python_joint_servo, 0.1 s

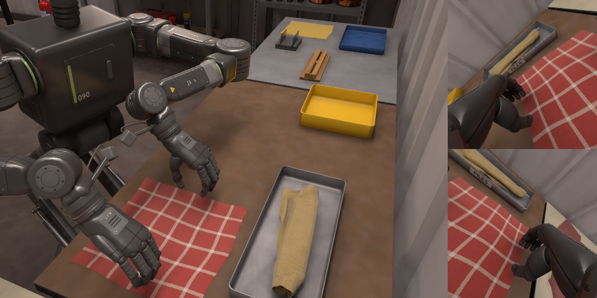R joints 107 65 -103 112 -112 54 -138, 526 -270 50, 0 0 -100, 97 23 0, 44, tips 15 17 124, 21 76 126, 4 76 126, -13 77 122, -27 79 109. L joints 96 7 -89 103 52 -102 105, 474 -50 49, 0 0 -100, -97 -23 0, 44, tips 15 -17 124, 21 -76 125, 4 -76 125, -13 -77 121, -27 -79 109. Torso joints 201. Base. Camera 898 -500 607, -48 65 -59, 80 59 0
right.servo_j([1.866, 1.138, -1.789, 1.958, -1.956, 0.950, -2.411])
right.gripper.move(0.044)
right.move_thumb(0.015, 0.017, 0.124)
right.move_index(0.021, 0.076, 0.126)
right.move_middle(0.004, 0.076, 0.126)
right.move_ring(-0.013, 0.077, 0.122)
right.move_little(-0.027, 0.079, 0.109)
left.servo_j([1.670, 0.126, -1.561, 1.799, 0.909, -1.781, 1.836])
left.gripper.move(0.044)
left.move_thumb(0.015, -0.017, 0.124)
left.move_index(0.021, -0.076, 0.125)
left.move_middle(0.004, -0.076, 0.125)
left.move_ring(-0.013, -0.077, 0.121)
left.move_little(-0.027, -0.079, 0.109)
torso.move(0.201)
base.move(0.000, 0.000, 0.000)

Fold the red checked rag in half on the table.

right.servo_j([1.843, 1.141, -1.797, 1.969, -1.988, 0.935, -2.389])
right.gripper.move(0.043)
right.move_thumb(0.015, 0.018, 0.125)
right.move_middle(0.004, 0.075, 0.125)
left.servo_j([1.652, 0.128, -1.575, 1.805, 0.891, -1.773, 1.846])
left.move_thumb(0.014, -0.017, 0.125)
left.move_index(0.021, -0.076, 0.126)
